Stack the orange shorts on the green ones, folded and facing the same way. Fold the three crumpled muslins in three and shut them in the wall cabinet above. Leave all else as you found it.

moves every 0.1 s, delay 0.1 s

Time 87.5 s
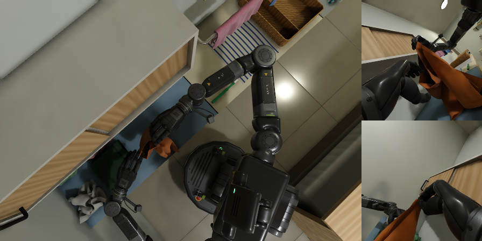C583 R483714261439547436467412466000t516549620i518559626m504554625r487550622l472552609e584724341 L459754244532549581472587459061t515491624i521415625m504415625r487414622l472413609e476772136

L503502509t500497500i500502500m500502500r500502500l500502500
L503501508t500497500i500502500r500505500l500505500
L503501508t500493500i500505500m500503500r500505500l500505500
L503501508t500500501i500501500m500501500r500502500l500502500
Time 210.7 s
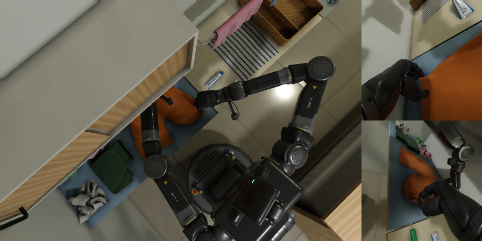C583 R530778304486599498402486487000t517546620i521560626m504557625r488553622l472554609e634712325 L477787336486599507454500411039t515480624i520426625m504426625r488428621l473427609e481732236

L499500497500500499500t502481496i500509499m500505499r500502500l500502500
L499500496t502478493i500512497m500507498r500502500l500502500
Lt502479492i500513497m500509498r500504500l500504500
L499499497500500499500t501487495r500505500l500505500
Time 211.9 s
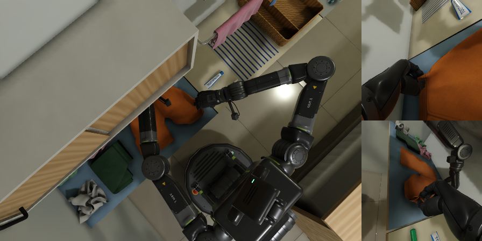C583 R530777304486599498402486487000t517546620i521560626m504557625r488553622l472554609e634712325 L476787334489599506454500411000t517453619i521439625m504442624r488442622l473440609e479732235

L499499496t500500501i500507498
Lm500501500
Li499507498r500501500l500501500
Lt500497499
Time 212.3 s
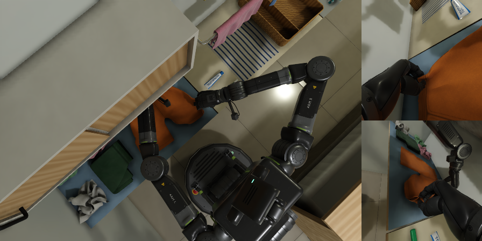C583 R530777304486599498402486487000t517546620i521560626m504557625r488553622l472554609e634712325 L476787334489599506454500411000t516455621i521440625m504442624r488444622l472442609e478733234

Lm500501500r500501500l500501500
Li500507498r500501500
Ll500501500
Lm500501500
Lt501493497i499509497m500502499
Lt501490496i499510497m501503499
Lt501496499i499507498m500501500
R500497499 L500498498m500501500r500501500
R497488497 L497492496503500498500t501492497i500509497m500502499l500501500
R494477494500500501500 L495484494506500495500t501495498i500508497r500501500e484497488
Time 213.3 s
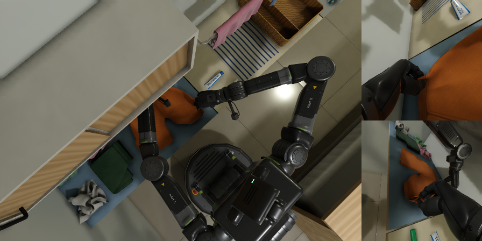C583 R530777304486599498402486487000t517546620i521560626m504557625r488553622l472554609e634712325 L476786333489599506454500411000t515455621i521440625m504443624r488446622l472444609e478732234

R492473491500500502500 L493481493507500494500t501493497i500509497
R491473490500500502500 L493482493508500494500
R489474490500499502500e492489502 L494485492508500494500t501492497i499510497
R487474488500498503500e490487501 L493486492507501495500m500503499
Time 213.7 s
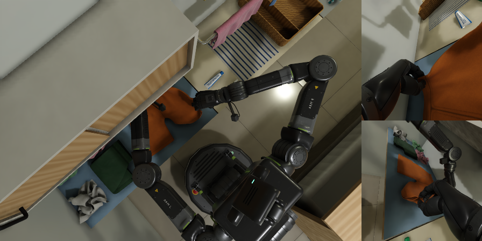C583 R527767301484599498402484487000t517546620i521560626m504557625r488553622l472554609e633709325 L474780332496599515454512412000t516455621i522441625m504444624r488446622l472444609e471732227

R486476486500498503500e487487501 L493487492507501495500t501491496
R485478485499499503500 L492490491507500494500t501490496i499511496r500501500
R484480484499499503500 L491491491507500495500l500501500
R483482484500498503500 L491490491506501495500t502488495i499512496m500504499
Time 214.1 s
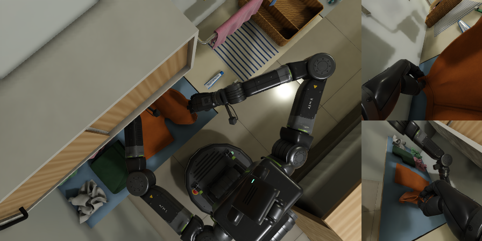C583 R520756296479598496403479485000t517546620i521560626m504557625r488553622l472554609e628704325 L470775329505596527456526414000t515455621i521441626m504444624r488447622l472445609e465735220

R483485483500498503500i498481493 L491493490505501496500t502487495
R481487483499499503500 L490493490504501497500t502487494i499513495
R480488482499499503500r500499500e477489501 L489494489503502497500t502485494i499514495m501505498r500501500l500501500
R479488481499498503500t502519491m500492497 L489495489502502497500t502485493i499515495
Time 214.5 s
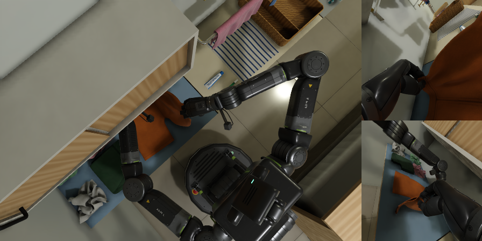C583 R512751289475597495405475483000t516546620i519560626m504557624r488553622l472554609e620700326 L466772325510594533456534417000t515454621i521441626m504445625r488447622l472445609e461737215

R479489480500498503500 L489495489502501498500
R478492480500498503500 L490495490502501498500t503484493i499516494
R478494480500498503500t503520490i501480492m501492496r500499500l500499500 L490497490502502497500t503483492m500506498r500501500
R479495481499498503500 L490498490502502497500t503482491i499517493
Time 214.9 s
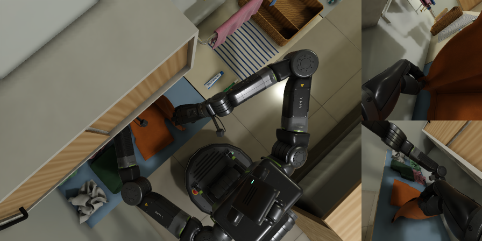C583 R504747282472596494406472480000t516547621i519560626m503557625r488552622l472554609e609696326 L462770322514593535455538419000t515454622i521441626m504445625r488448621l472446609e460739212

R479499482e473497498 L491499490501502498500m500506497l500501500
R479502482499498500500 L491499491500502499500t503481491i500518493
R479505481499498499500 L492501492499503500500m501506497
R478507481499498499500 L492503492499503500500t503480490
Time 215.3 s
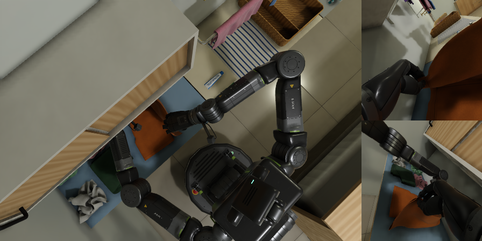C583 R494747274471595492407470478000t519547621i523560626m504553623r488551622l472553609e596695325 L458770318518591536454540421000t515454622i521441626m504445625r488449621l472447609e459740210

R478510483499498499500 L492503493499503500500t503480490i497518493m501507497
R478512483499497499500 L492504492499503500500t503479489
R479514483 L493504493498503500500i498519492
R480514484499498500500e472508492 L494505493498503500500t505478489i499519492m500507497r500501500
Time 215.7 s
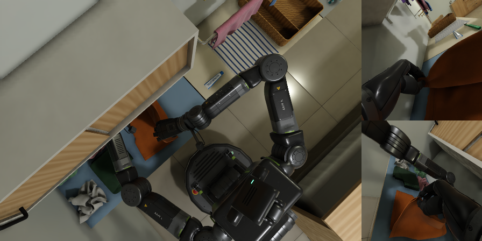C583 R483752266473596489407472475000t519547621i523560626m504553623r488551622l472553609e583697323 L454773315520592534450539422000t514453621i521442626m504446625r488449621l472447609e460740211

R482514485499498499500 L495505494499503500500l500501500
R483515486499498498500 L495505494499502500500m500508496
R484516487499498498500 L495505495498502501500
R485518488500499497500 L495505496497502502500
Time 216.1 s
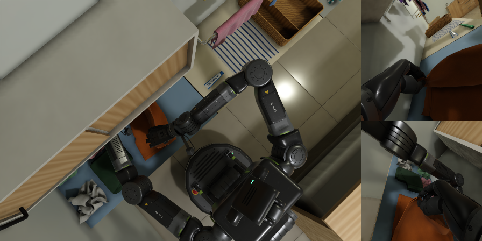C583 R475759260476596487408473473000t519547621i523560626m504553623r488551622l472553609e572700319 L451776313521593531448537423000t514453621i522442626m503445625r488450621l472448609e461740212

R485519490500499496500 L497505496496502503500
R486521490500499496500 L497506496496502503500
R487522490501499496500 L497507496497502502500
R487524491501500495500e478508486 L497508496497501502500
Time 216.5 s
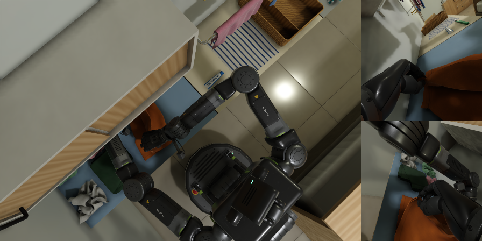C583 R469767256481597487407478471000t519547621i523560626m504553623r488551622l472553609e562704315 L449778311519595526444532423000t514453621i522442626m503445625r488450621l472448609e462738216

R488525492500500496500 L497508497497501503500
R489525492500499496500 L499507498497502503500
R494517496 L501504498
hold
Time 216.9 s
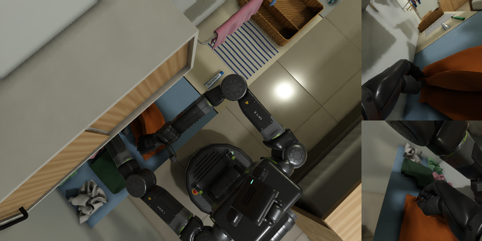C583 R464779252489599487406486470000t519547621i523560626m504552623r488551622l472553609e553709309 L447782310516596521441527424000t514453621i522442626m503445625r488450621l472448609e465737220

hold
hold
hold
hold
L503499499
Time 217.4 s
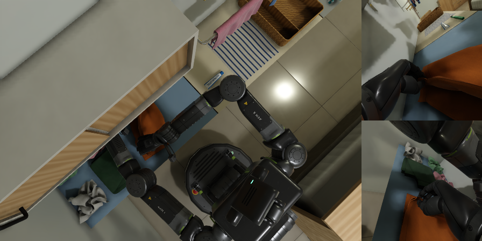C583 R463780252489599487406486470000t519547621i523560626m504552623r488551622l472553609e552710309 L447783310516596521441526423000t514453621i522442626m503445625r488450621l472448609e465737220

hold
L503498499
hold
hold
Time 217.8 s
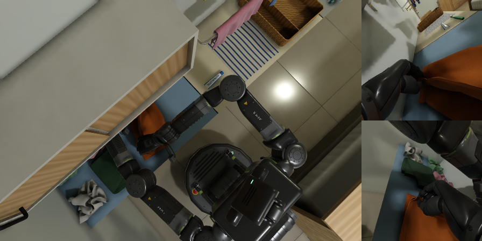C583 R463780252489599487406486470000t519547621i523560626m504552623r488551622l472553609e552710309 L447783310516596521441526423000t514453621i522442626m503445625r488450621l472448609e465737219

hold
R501503498502500499500 L501501499499500501500
R499508497503500498500 L500503499498500502500
R498511497504500497500 L500504500498500502500
R498510498503501497500 L500503500498500501500
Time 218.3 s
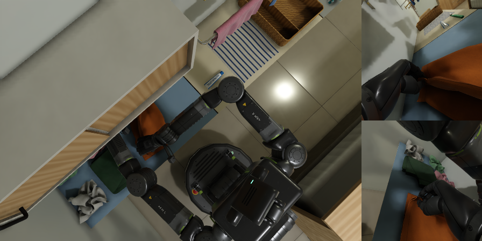C583 R463782251491599490405488470000t519547621i523560626m504552623r488551622l472553609e551710308 L447784310515597519441524423000t514453621i522442626m503445625r488450621l472448609e466737221

R499505498 L501501499
R501501499501500500500 L502499499
L502499499500500501500
hold
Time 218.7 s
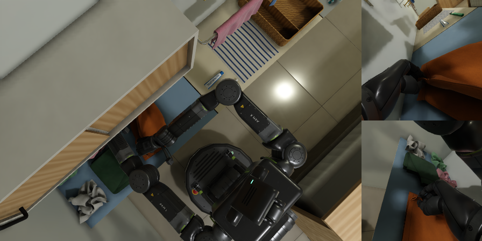C583 R462785251493599492405491470000t519547621i523560626m504552623r488551622l472553609e549711306 L446785310514597518441523423000t514453621i522442626m503445625r488450621l472448609e468735224

R501499500 L502499498
hold
hold
Rt500519490 L502498499t505479489
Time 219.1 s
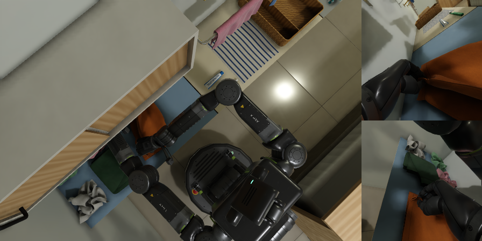C583 R462785251493599492405491470000t519547621i523560626m504552623r488551622l472553609e549711306 L446785310514597518441522423000t514452621i522442626m503445625r488450621l472448609e468735223

R501498499t499511495i497485495m500499500r500503500l500503500 Lt503487494i498513495m501504498r500497500l500497500
Rt497496501i497495498m500506502r500508500l499508500 L502497499t502504500i499503498m501497499r500492500l500493500
Rt496485503i498502499m500510502r500507499l500508500 L502498498t501516503i500496499m501492500r500491500l500489500
Rt497483504i499503499m500511502r500508500l500507500 Lt502518503i500495499m501492500r500492500l500490500
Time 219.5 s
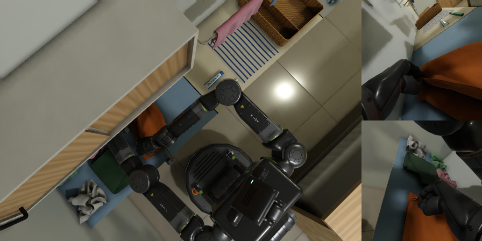C583 R462784251493599492405491470000t517545621i521560626m504555624r488556622l472559609e549711306 L446785310514597518441523423000t514455621i521442626m504443625r488445621l472443609e468735224

Rt498486503i500505500r500506500l501506500 Lt502516503i500494500r500493500l500493500
Rt500496501i500501500m500501500r500503500l501502500 Lt500504501i500498501m500499501r500497500l500498500
R499492498500501501500t500495500i500505500m500504500r500506500l500506500 L496493494500498500500t500504500i500495500m500496500r500493500l500494500
R496484496500502502500t500500499i500501500m500501500r500502500l500501500e499491497 L489486487501495500500t500499499i500499500m500499500r500498500l500498500
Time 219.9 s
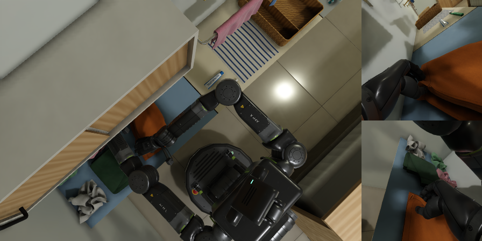C583 R462784251493599492405491470019t515530625i521563625m504564625r488563621l473565609e549711306 L446785310514597518441523423020t515471625i521436626m504437626r488437621l472435609e468735223

R501477498500504504500t500496500i500505500m500504500r500505500l500506500e504486502 L485483482502493499500t500505500i500495500m500494500r500494500l500494500e474503465
R511475503501508506500t501500500i500501500m501500500r500501500l500501500 L488485481503493498500t500501500i500499500m500499500r500499500l500499500e477503464
R520475510501510507500t500494500i500506500m500505500r500506500l500506500 L491487482504492497500t500506500i500494500m500494500r500494500l500494500e481506465
R524477514501510507500t500499500i500501500m500501500r500501500l500501500 L494489483505492497500t500501500i500499500m499500500r500499500l501500500e484507465
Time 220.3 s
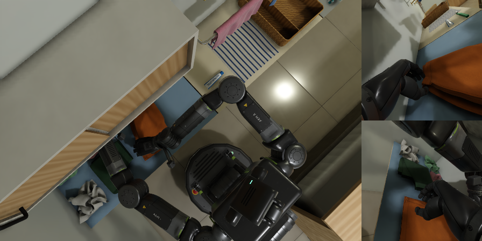C583 R464775251486599494404485478025t515527625i521567625m504567625r488567621l472569609e551706307 L440779303513597522449526418027t515474624i521432625m504432625r488432621l472430609e458737210

R526483515501511506500t500494500i500505500m500505500r500505500l500505500 L495489483504492498500t500505500i500495500m500495500r500495500l500495500
R526488514501512506500t500499500i499500500m500501500r500501500l500501500 L495490482502493499500t500501500i500499500m500499500r500499500l500499500
R525492513501512506500t500494500i500505500m500506500r500506500l500506500 L496490482501493499500t500506500i500495500m500494500r500494500l500494500
R526493514500512506500t500499500i501500500m500501500r500501500l500501500 L497490483500493500500t500501500i499500500m500499500r500499500l500499500
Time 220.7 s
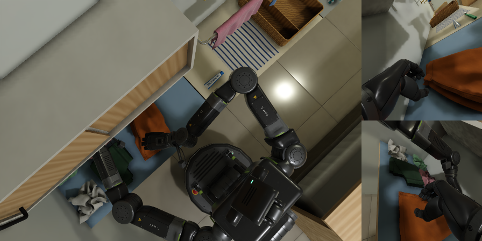C583 R474768258475597499403475494033t515523625i521571625m504571625r487572621l472573609e561706315 L437775296513595528459531414034t515478624i521428625m504428625r488428621l472426609e452739195

R527494515500512506500t500495500i500505500m500505500r500505500l500505500 L498491483500493500500t500505500i500496500m500496500r500496500l500496500
R529495516500512506500t500499500i500501500m500500499r500499500l501500500e521506512 L499491483500493500500t500501500i500499500m500499500r499500500l500499500
R530497516501512505500t500494500i500506500m500505500r500505500l500505500 L500492482500493500500t500504500i500496500m500497500r500497500l500497500
R531498516501512505500m500505500l500504500 L501492482500493500500t500502500
